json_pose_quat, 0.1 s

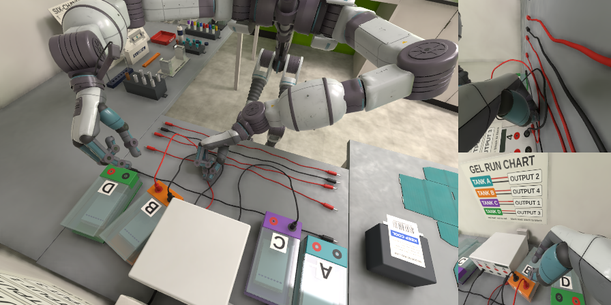R 954 -213 211, 0 57 -82, 100 -1 0, 5, tips 21 40 153, 24 76 155, 9 54 92. L 824 -71 17, 82 7 -57, -13 99 -6, 0, tips 20 -50 154, 25 -65 155, 9 -54 92. Base. Camera 1173 101 632, -60 -17 -78, -33 94 4
{"right": {"position": [0.954, -0.213, 0.211], "rotation": [0.214, -0.677, -0.672, -0.212], "gripper": 0.005, "thumb": [0.021, 0.040, 0.153], "index": [0.024, 0.076, 0.155], "middle": [0.009, 0.054, 0.092]}, "left": {"position": [0.824, -0.071, 0.017], "rotation": [0.462, -0.072, 0.884, 0.001], "gripper": 0.000, "thumb": [0.020, -0.050, 0.154], "index": [0.025, -0.065, 0.155], "middle": [0.009, -0.054, 0.092]}, "base": [0.000, 0.000, 0.000]}

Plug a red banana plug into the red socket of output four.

{"right": {"position": [0.954, -0.213, 0.210], "thumb": [0.021, 0.040, 0.154], "index": [0.024, 0.075, 0.155], "middle": [0.009, 0.054, 0.093]}, "left": {"position": [0.823, -0.072, 0.016], "rotation": [0.462, -0.071, 0.884, 0.001], "thumb": [0.022, -0.063, 0.150], "index": [0.027, -0.054, 0.151], "middle": [0.009, -0.053, 0.089]}}
